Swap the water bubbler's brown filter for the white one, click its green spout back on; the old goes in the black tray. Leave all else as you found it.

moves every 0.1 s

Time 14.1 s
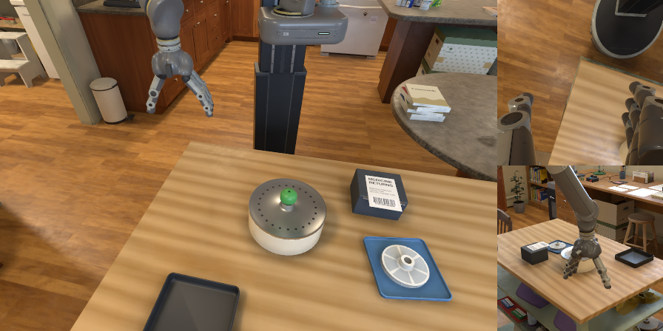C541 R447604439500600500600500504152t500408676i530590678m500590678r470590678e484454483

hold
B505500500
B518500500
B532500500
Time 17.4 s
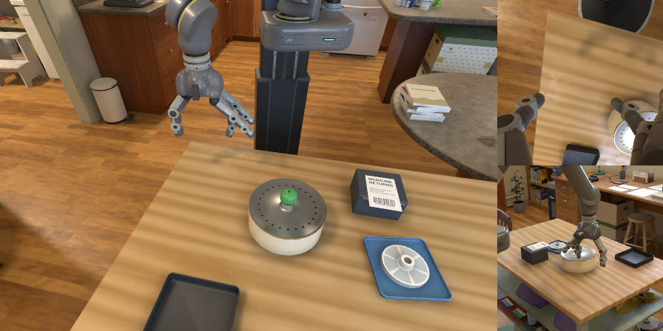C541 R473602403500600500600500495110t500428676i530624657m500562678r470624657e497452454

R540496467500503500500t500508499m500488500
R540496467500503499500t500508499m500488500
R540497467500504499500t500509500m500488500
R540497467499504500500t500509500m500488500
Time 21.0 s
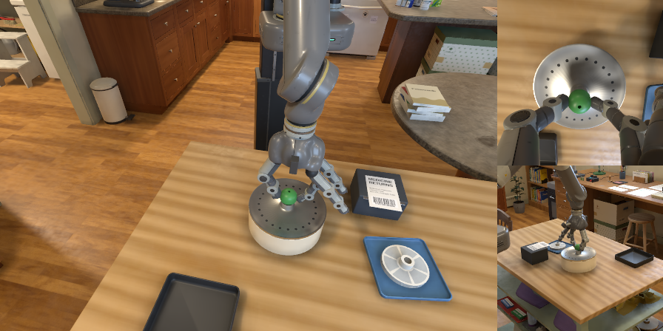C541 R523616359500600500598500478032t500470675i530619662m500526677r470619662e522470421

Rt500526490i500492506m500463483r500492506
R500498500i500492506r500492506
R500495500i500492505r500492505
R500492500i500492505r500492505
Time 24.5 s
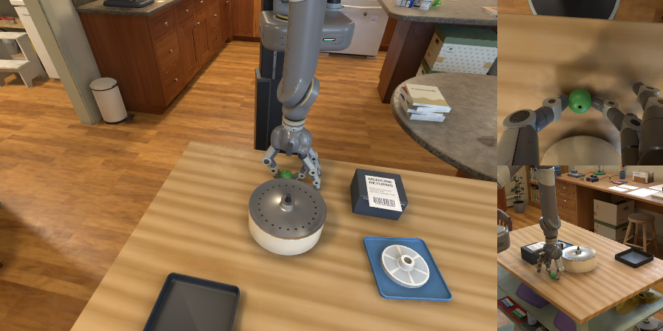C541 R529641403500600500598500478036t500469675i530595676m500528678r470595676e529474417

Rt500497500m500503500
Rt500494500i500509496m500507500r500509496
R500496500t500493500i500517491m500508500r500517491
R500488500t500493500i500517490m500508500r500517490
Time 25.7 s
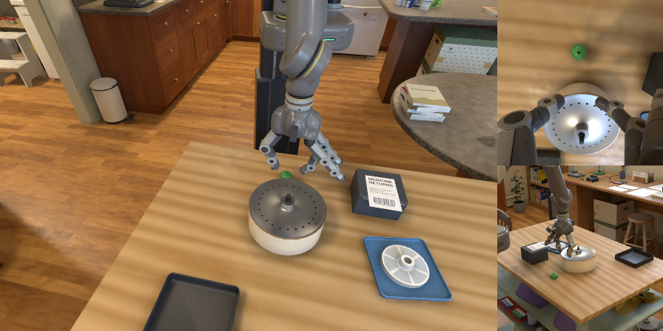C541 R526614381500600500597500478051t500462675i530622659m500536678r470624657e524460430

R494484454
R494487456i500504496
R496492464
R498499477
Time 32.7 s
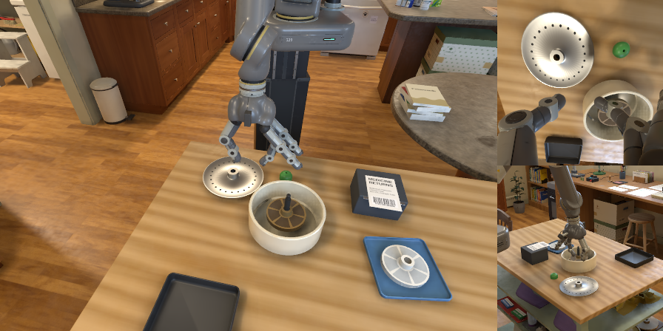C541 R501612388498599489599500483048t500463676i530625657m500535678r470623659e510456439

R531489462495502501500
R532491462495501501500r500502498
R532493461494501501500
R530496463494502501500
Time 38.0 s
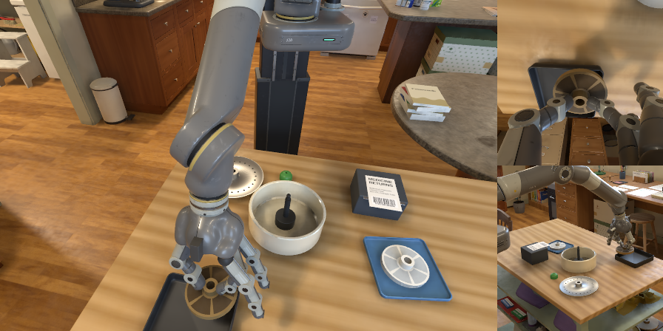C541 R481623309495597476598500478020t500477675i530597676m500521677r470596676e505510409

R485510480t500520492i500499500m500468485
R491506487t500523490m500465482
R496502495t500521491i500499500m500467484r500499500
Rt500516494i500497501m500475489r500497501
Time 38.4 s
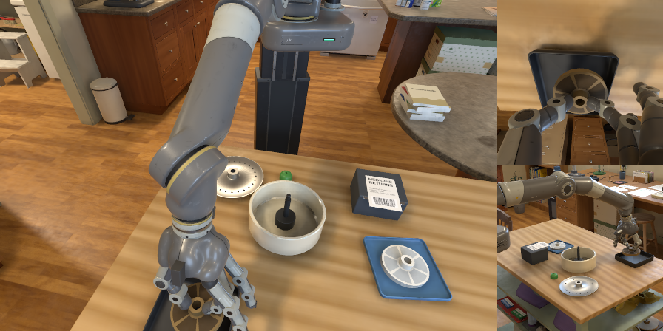C541 R475627302495597475598500478020t500477675i530596676m500521677r470594676e505523407

Rt500510497i500495502m500483494r500496502
Rt500509497i500497501m500484494r500498501
R500503500i500499500r500501500
R500509500i500502499m500484494
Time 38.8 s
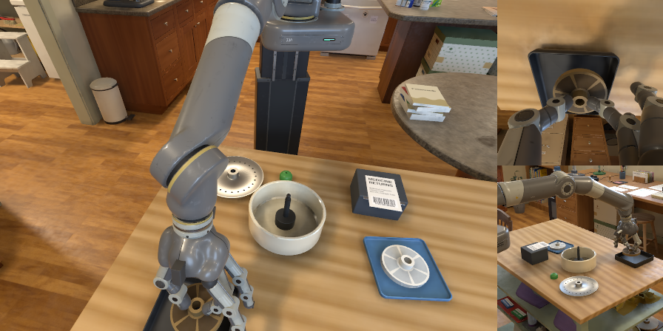C541 R475627302494597475598500478021t500476675i530592677m500521678r470592677e505523407

R500515501
R500520501
R500518500
R501514500
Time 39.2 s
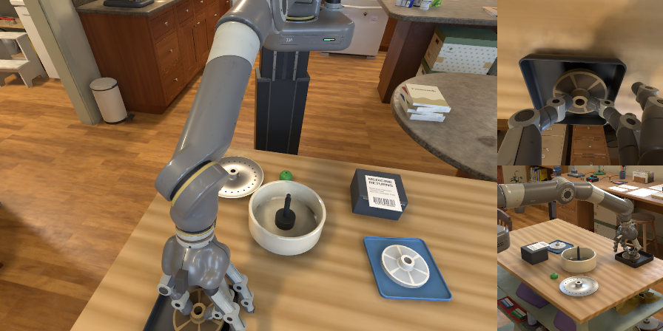C541 R475635302494597475598500478021t500476675i530593677m500521678r470593677e505530407

R500507500
R500503500
hold
R500500500
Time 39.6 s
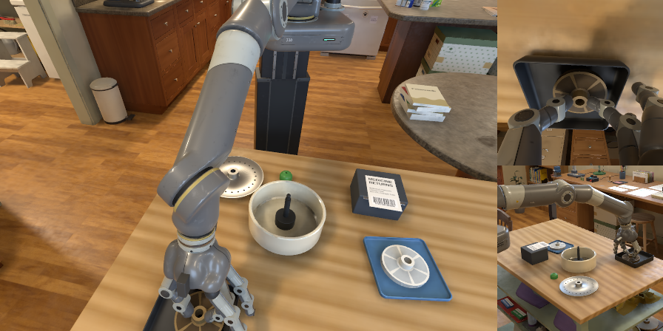C541 R475637302494597475598500478021t500476675i530593677m500521678r470593677e506532407

hold
Rt500506498m500491497
R500501500t500501500m500499500
Rt500499500m500501500
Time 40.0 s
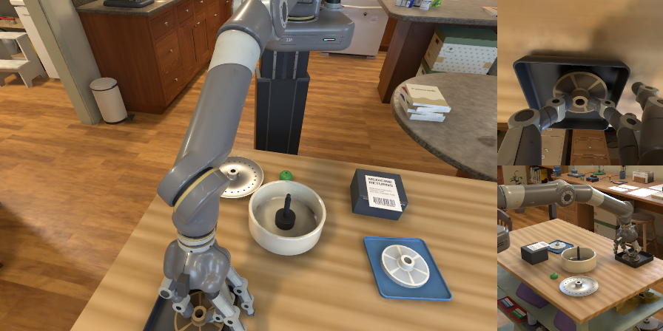C541 R475637302494597475598500478023t500476675i530593677m500522678r470593677e505532407

Rt500497500m500502500
Rt500496500m500503500
Rt500492500i500507497m500507500r500507497
R500497500t500487500i500517491m500511500r500517491
R500488501t500486500i500517491r500523486
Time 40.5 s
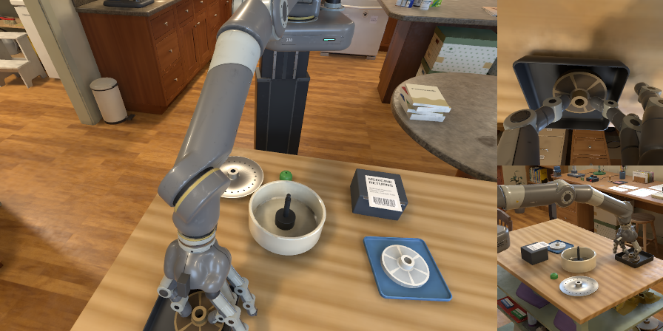C541 R475637302494597475598500478037t500468675i530601673m500529678r470601674e506532407

R506480502501500500500t500492500i500516490r500520486
R520476505t500499500i500515489r500514489
R535480508502500499500i500512490r500509493
R545487510503500499500i500508493
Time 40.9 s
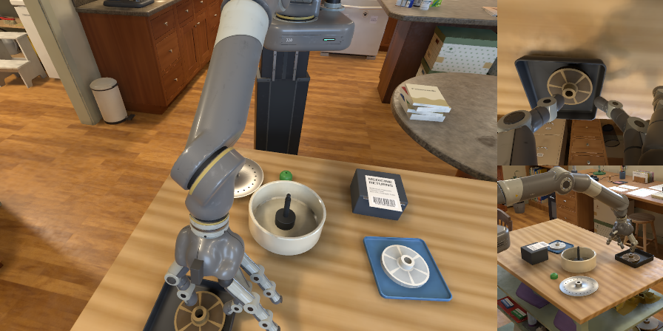C541 R484628304495597476598500478050t500462676i530620661m500535678r470622659e508517407

R550494512504500499500
R552498513504500499500i500502498r500501499
R553499513504500499500
R553500513504500499500
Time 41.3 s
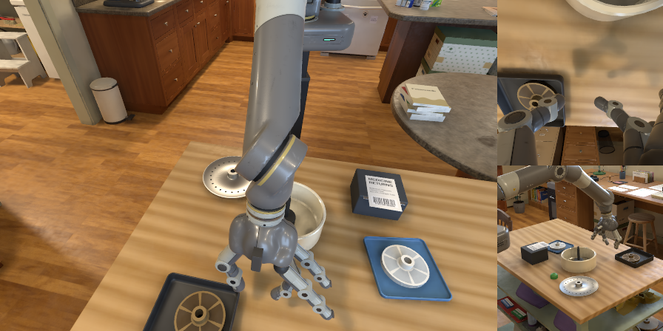C541 R504627309496598480598500478049t500462676i530624657m500535678r470624657e519506406

R553499512504500500500
R552499512504500500500
R552499512504500499500
R552500513504500499500
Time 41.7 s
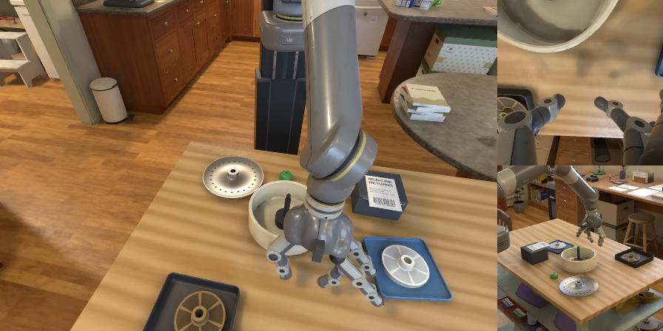C541 R530626315496599486597500478049t500462676i530624657m500535678r470625657e531501405

R552500512503499499500
R553500513503499499500
R552499513504500499500
R552499512504500499500
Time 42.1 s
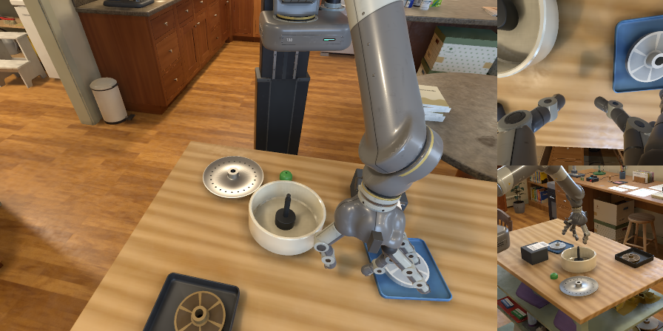C541 R550626320497599490598500478049t500462676i530624657m500535678r470625657e543499405

R552500512504500499500
R552500513503500499500
R551501512503500499500
R549503512503500499500
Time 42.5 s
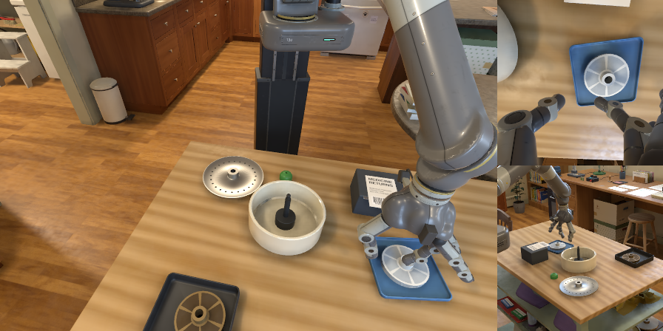C541 R576626326499600496598500478049t500462676i530624657m500535678r470625657e555500406

R540507510503500499500
R526508506503500499500
R512508503
R504504500
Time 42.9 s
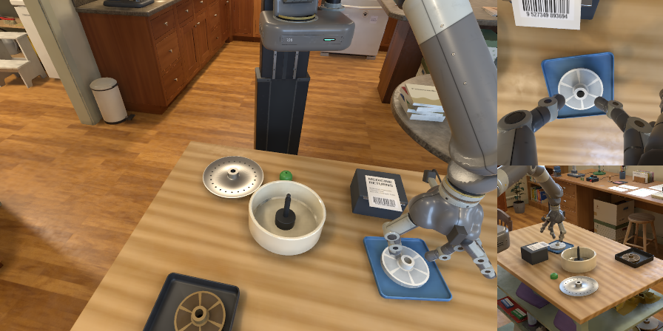C541 R589630329499600500598500478049t500462676i530624657m500535678r470625657e562505406

hold
hold
hold
R500509500t500504500m500495500
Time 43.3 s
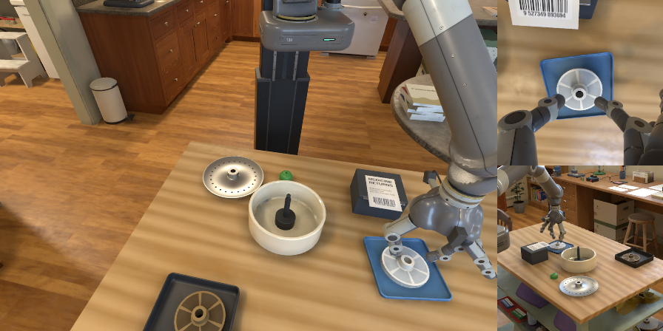C541 R589630328500600500598500478049t500463676i530624657m500535678r470625657e562506406

R500517500
R499518500t500504500m500495500
R499513499t500504500m500497500
R500506500t500505499i500499501m500491498r500498502
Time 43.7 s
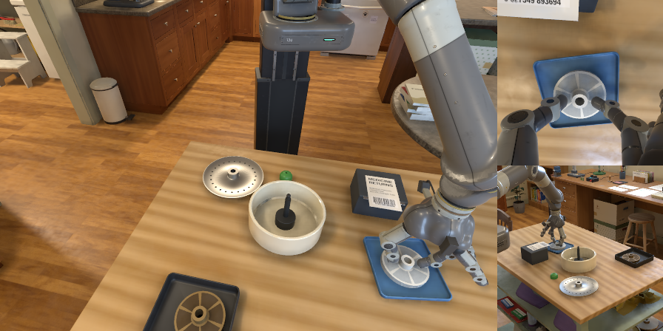C541 R589637328500600500598500478038t500467675i530624657m500529678r470625657e562511405

Rt500502500i500501500m500499500r500499500
R500500500t500505499i500499501m500492498r500498502
Rt500500501i500500501m500503501r500501499
Rt500502501m500498501
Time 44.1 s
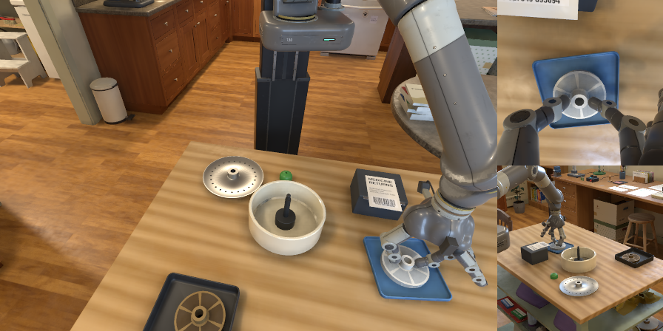C541 R589637328500600500598500478030t500471675i530624658m500524677r470624658e562511405

R499501501t500508501i500501499m500498501
Rt500504500m500496500
Rt500505500m500495500
Rt500504499m500494498
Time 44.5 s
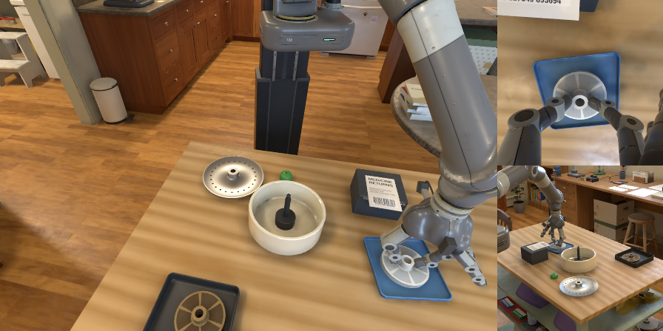C541 R589637328500600500598500478024t500475676i530625657m500522678r470624657e562511405

R500500500t500514495i500495505m500480492r500494505
Rt500522490i500493506m500467484r500493506
Rt500525489i500493506m500464482r500492506
R500498500i500492506m500464482r500492506
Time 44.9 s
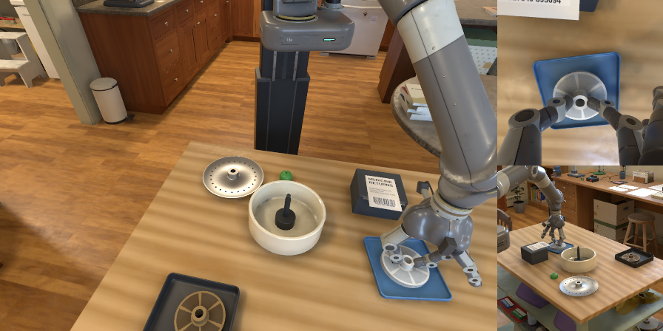C541 R589637328500600500598500478020t500477675i530618663m500521677r470617663e562511405

R499491500i500492506r500492506
R497483501i500492506r500492505
R486474506i500492505r500492505
R474468512i500492505r500492505
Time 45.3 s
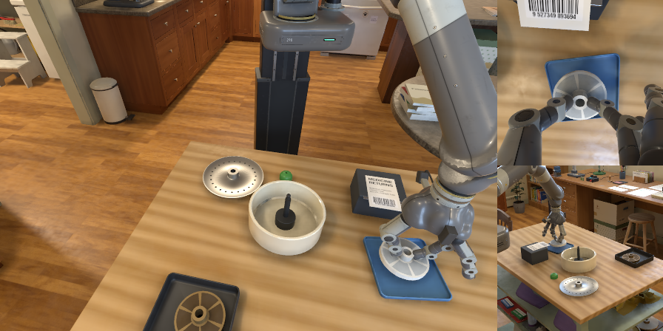C541 R585629330500600499598500478020t500477675i530608670m500521677r470607670e560504406

R464468516i500493504r500492505
R459472519501500500500i500493504r500492505
R457475520i500494503r500493504e477463513
R456476520e477466514
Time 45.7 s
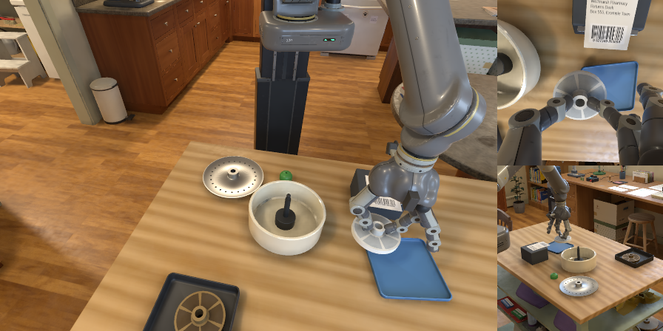C541 R569618338500600499598500478020t500477675i530601674m500521677r470599675e550485411

R455477520i500496502r500498501e476469514
R455478520
R455480520i500496501r500499500
R455481521
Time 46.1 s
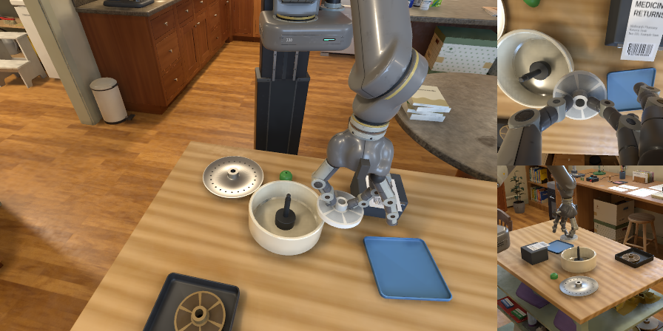C541 R547607348500600499598500478020t500477675i530595676m500521677r470596676e539471419

R454482520
R454486520r500498500
R457495519
R464503517
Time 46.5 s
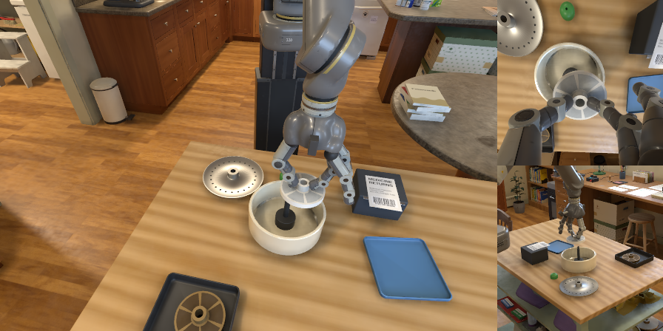C541 R530603356500600499598500478020t500477675i530595676m500521677r470594676e528463426

R477509510
R490512505
R497509501
R500503500
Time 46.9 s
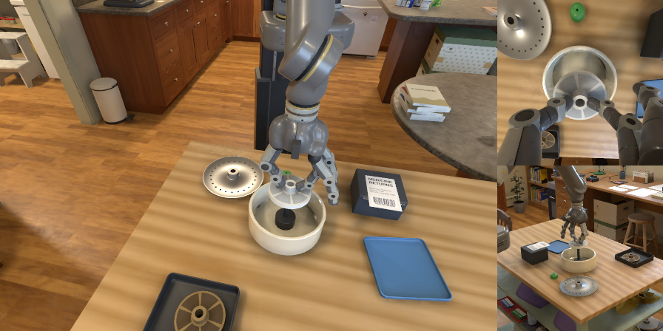C541 R523607359500600500598500478020t500477675i530595676m500521677r470594676e524465426

hold
hold
Ri500507497r500507497
Ri500515492r500515492
Ri500514492r500514492
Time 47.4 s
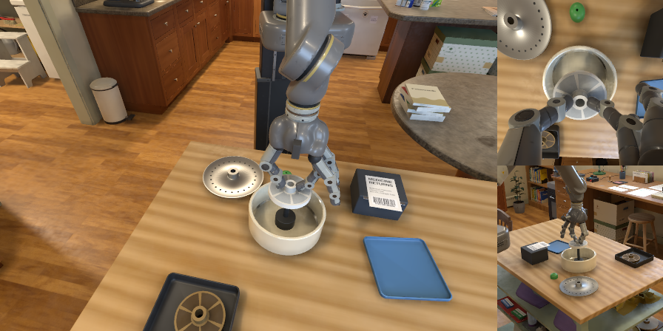C541 R523607359500600500598500478020t500477675i530598674m500521677r470598675e525465425

Ri500512493r500511493
Rr500507496
Ri500505497
Ri500503498r500503499
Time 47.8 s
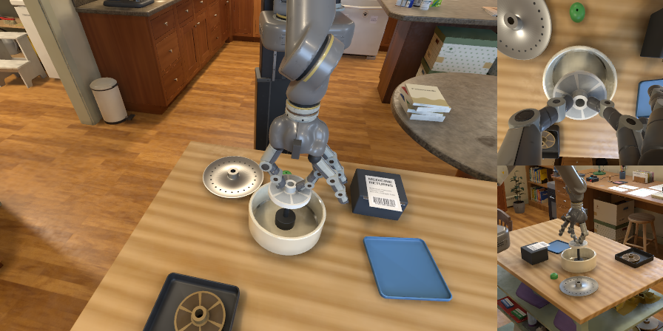C541 R523607359500600500598500478020t500477675i530613666m500521677r470613666e525465425

Rr500503498
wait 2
R500507500
R500514500
R500517500
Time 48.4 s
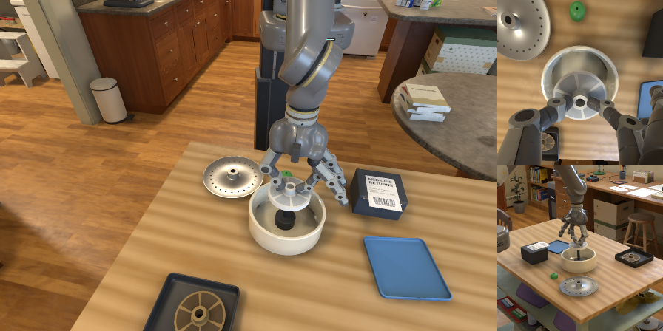C541 R523610359500600500598500478020t500477675i530615665m500521677r470615664e525466424

R499515500
R499509501
hold
hold
hold
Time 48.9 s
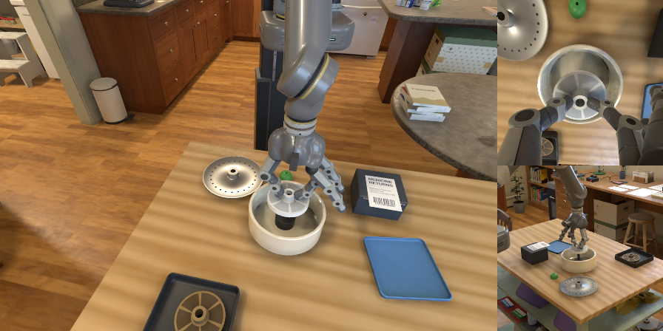C541 R523614359500600500598500478020t500477675i530615665m500521677r470615664e524469422

hold
R500509500
R500518500
R500525500
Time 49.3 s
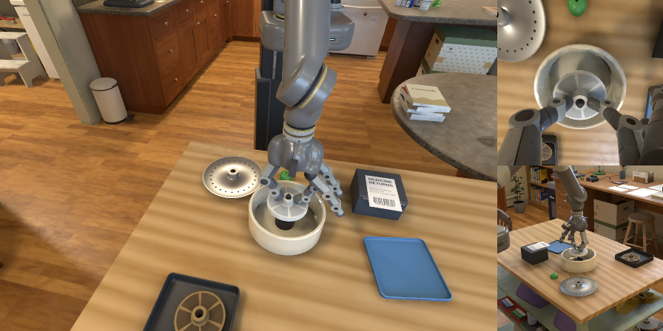C541 R523620359500600500598500478020t500477675i530615665m500521677r470615664e524471420

R500527500
R500522501
R500514500
R500506500
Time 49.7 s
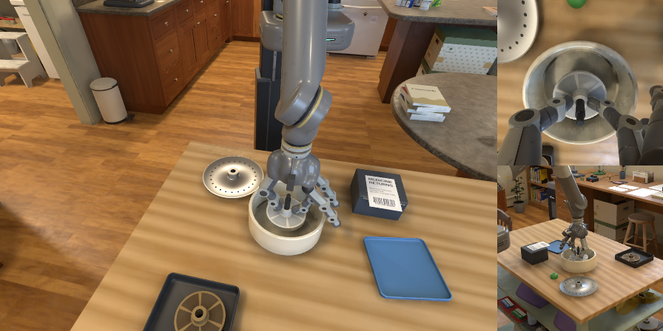C541 R523628359500600500598500478020t500477675i530615665m500521677r470615664e524478416

hold
hold
R500500500t500518493m500472488
R500501500t500506498m500490497
Rt500499500m500501500
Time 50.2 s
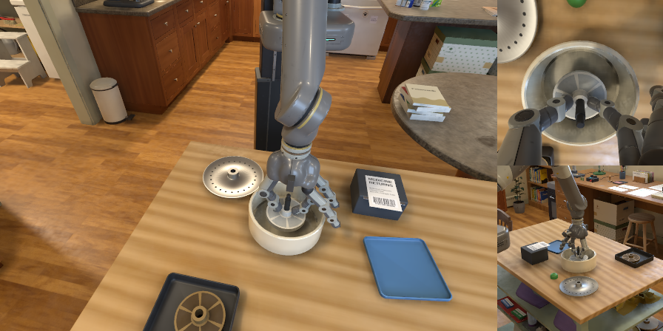C541 R523628359500600500598500478021t500477675i530615665m500521678r470615664e524478416

Rt500498500m500502500
Rt500497500m500503500
R501499500t500496500m500503500
R501492500t500487500i500505497m500512500r500504497
R500482501t500489500i500507495r500507495
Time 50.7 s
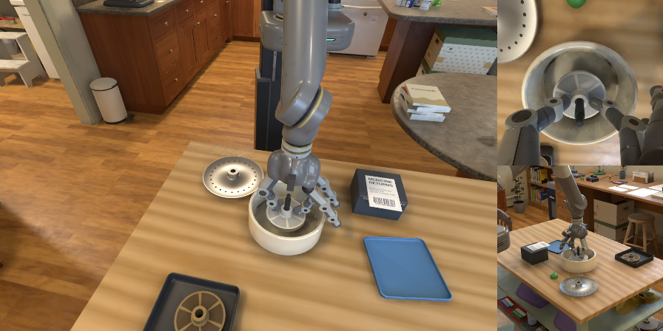C541 R523628359500600500598500478030t500472675i530615664m500525678r470616664e524477416

R498468503500499500500i500507495r500507494
R495457505t500497500i500504496r500505496
R489456512500499500500i500502498
R484462520i500504496
